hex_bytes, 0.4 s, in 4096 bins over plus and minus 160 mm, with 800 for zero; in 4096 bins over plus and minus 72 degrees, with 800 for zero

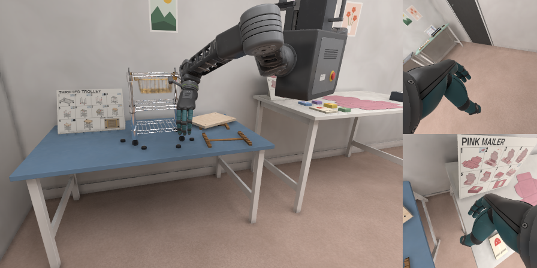R 572 111 1747, -28 85 -45, 47 53 70, 61, tips 15 9 124, 21 85 126, 5 85 125, -13 85 122. L -61 264 794, -1 100 0, 7 0 100, 73, tips 15 -3 125, 21 -91 125, 4 -91 125, -13 -91 122. Base. Camera 529, 1 34 94, 100 -2 0

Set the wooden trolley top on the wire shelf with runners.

8078F698C8008008006008008008008008008008008008008008008007FB7FF9D08008008003D8800800800800800800800800800800800800800800800
